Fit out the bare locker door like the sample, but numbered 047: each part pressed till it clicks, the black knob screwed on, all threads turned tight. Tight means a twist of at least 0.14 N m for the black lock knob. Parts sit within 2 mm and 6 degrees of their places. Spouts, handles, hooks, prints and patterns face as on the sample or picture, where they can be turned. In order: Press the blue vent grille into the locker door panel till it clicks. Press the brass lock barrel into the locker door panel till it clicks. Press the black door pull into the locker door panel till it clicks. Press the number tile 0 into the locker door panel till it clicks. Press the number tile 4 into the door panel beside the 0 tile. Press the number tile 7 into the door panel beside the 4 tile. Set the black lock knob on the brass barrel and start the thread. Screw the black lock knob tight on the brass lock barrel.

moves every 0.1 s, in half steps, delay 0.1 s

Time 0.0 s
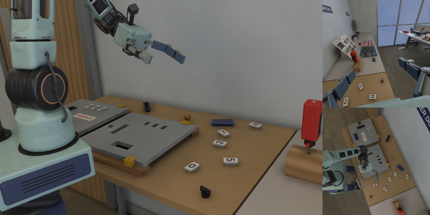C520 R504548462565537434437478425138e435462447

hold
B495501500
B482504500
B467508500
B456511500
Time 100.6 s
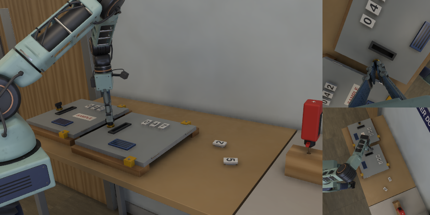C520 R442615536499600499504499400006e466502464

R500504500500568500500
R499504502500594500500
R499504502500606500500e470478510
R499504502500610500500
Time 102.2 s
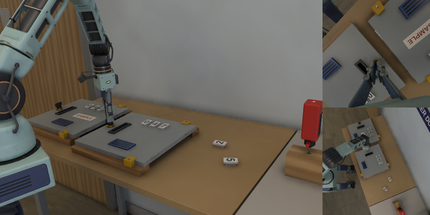C520 R442616536499600499457500590006e441487471

R500504500500534500500
R500504500500540500500
R500504500500566500500
R500504500500594500500
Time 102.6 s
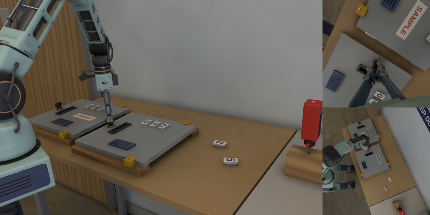C520 R442616536499600499496501600006e437485473

R500504500500608500500e471496513
R500504500500610500500
R500504500499610502500
R500504500499604502500
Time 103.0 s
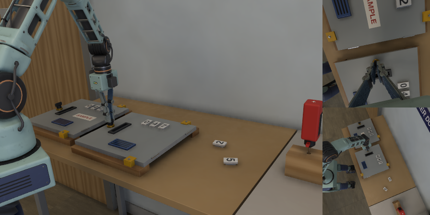C520 R442616536499600499562501578006e432484474

R500504500500580500500
R500504500500548500500
R500504500500522500500
hold
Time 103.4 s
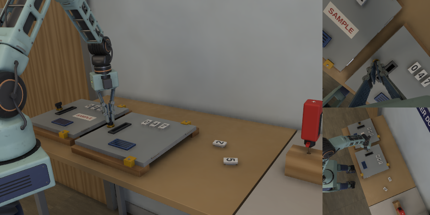C520 R443616536499600499592501538006e426484476

hold
R500502500500488500538
R500502500500470500500
R500502500500442500500
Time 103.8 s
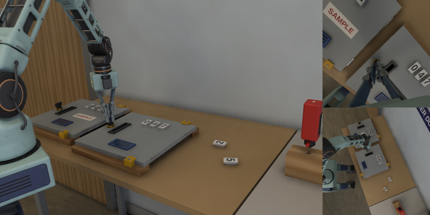C520 R443616536499600499591501542009e426484476

R500500500500416500500
R498500499500404500500e536504487
R500498500500400500500
R501498498500402500500
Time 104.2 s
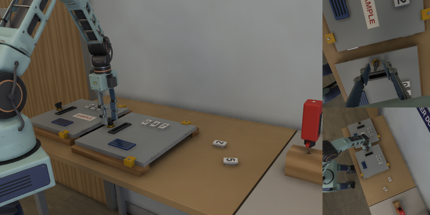C520 R442616536500600499540501592044e433485474

R500500500500404500500
R500502500499404502500
R500502500499404502500
R500500500500404500500e535510489
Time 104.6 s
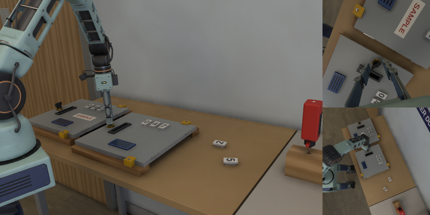C520 R442616536499600498478501598044e438486472

R500500500500404500500
R500500500500404500500
R500500500500402500500
R500500500500404500500
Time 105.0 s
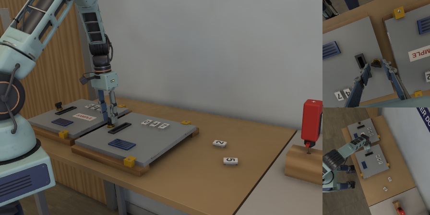C520 R442616536500600499418501557044e445488470

R500500500500408500460e535518489
R500500500500430500460
R500500500499458502460
R500500500499480502463
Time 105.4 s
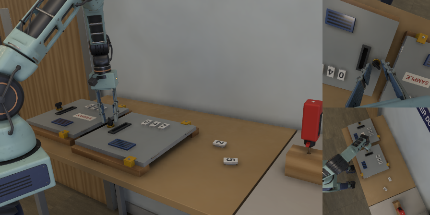C520 R442616536500600499400500502031e451491468

hold
hold
hold
hold
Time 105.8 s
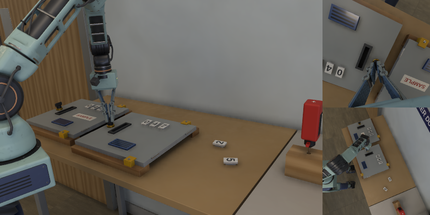C520 R442616536499600498400499497007e452492468

hold
R500502500500528500500
R500502500500558500500
R500502500501568498500
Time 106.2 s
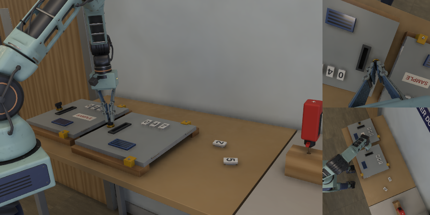C520 R442616536499600498402499518006e450491469

R500504500501564498500
R500504500500550500500
R500504500500536500500
R500504500500522500500
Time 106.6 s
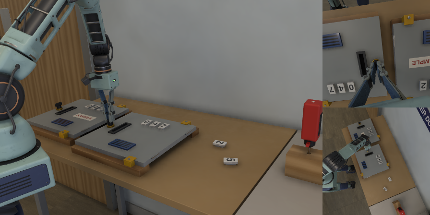C520 R442616536499600499415500553006e446489470

R500504500500516500500
hold
hold
R500500500
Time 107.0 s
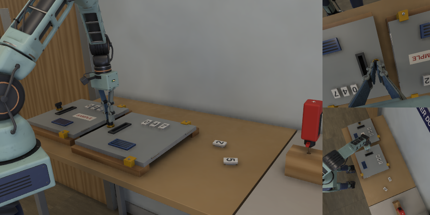C520 R442616536499600498419500558006e445488470

hold
hold
hold
R500500500500500500538
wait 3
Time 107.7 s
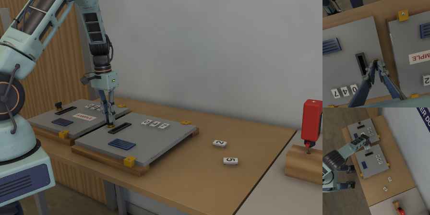C520 R442616536499600498419500558023e445488470

hold
hold
hold
R500490500
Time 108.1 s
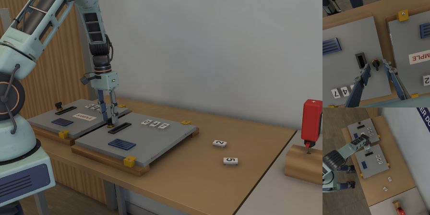C520 R442616536499600498419500558044e445488470

R498476499500502500500
R496452488
R492432474500500500500
R488422459
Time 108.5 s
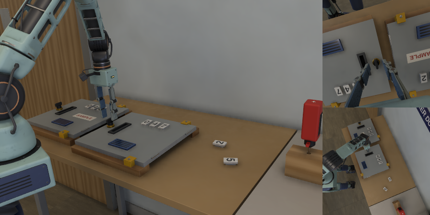C520 R442610535499600499419500559044e444485467

R483424447
R482436446
R483454454
R488470467497498501500
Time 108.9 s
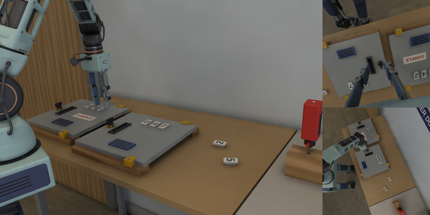C520 R439594525499600499419500559044e437473453

R491480476
R496490488
R499498497
hold
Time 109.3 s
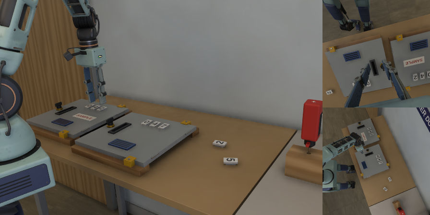C520 R437589520499600499419500558044e433470448

hold
hold
hold
hold
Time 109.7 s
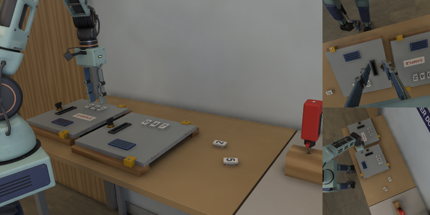C520 R437589520499600498419500558044e433470448

hold
hold
hold
hold
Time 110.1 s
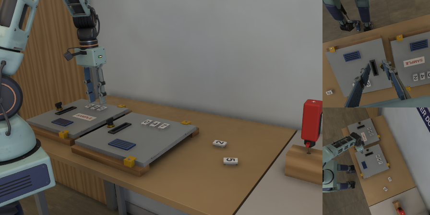C520 R437590520499600498419500558044e433470448

hold
hold
hold
hold
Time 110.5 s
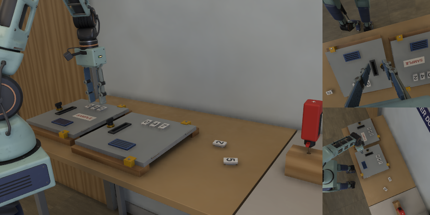C520 R437590520499600498419500558044e433470448

done
